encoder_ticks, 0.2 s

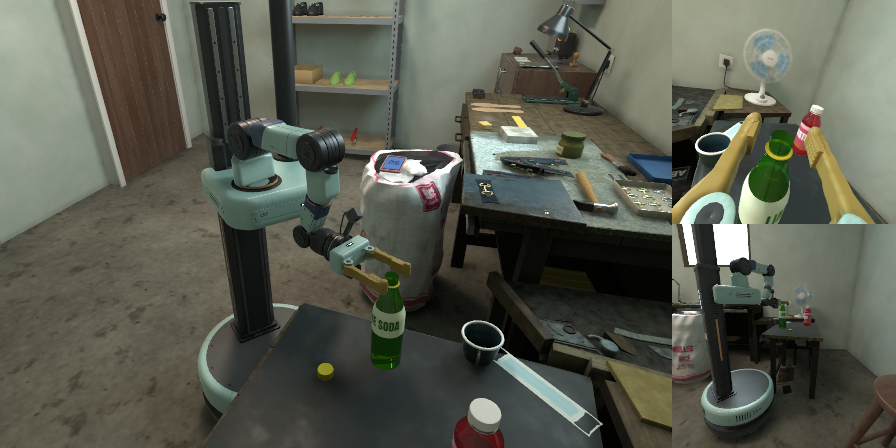R joints -15 75 125 -1 -110 0, 447 106 713, 96 27 -1, 27 -96 0, 56. Torso joints 527. Camera 918 -297 1167, -75 45 -49, 51 86 0
1877,2905,3471,2042,795,2048,56,527

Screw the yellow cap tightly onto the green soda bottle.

1874,2827,3513,2045,841,2025,50,527
